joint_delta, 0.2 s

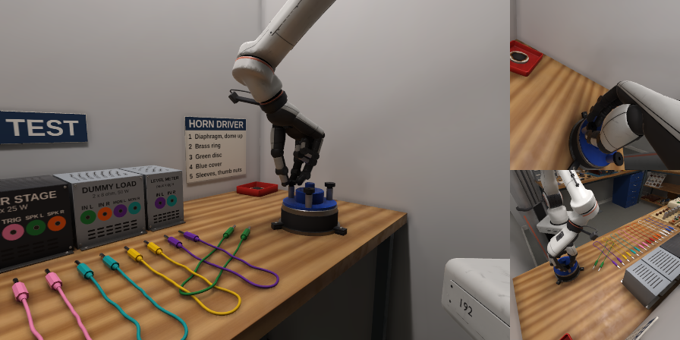R joints 44 22 101 -63 81 95, 357 -469 915, 1 0 -100, -79 -61 0, 16, tips 20 46 176, 34 84 178, 9 85 177, -14 60 80, -31 60 72. Torso joints 465. Base. Camera 422 260 1038, 4 -99 -14, -100 -4 0

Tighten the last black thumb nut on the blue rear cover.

R514595358507720563485t503515496i498494498m500496498r500502499l501500500 B500500500
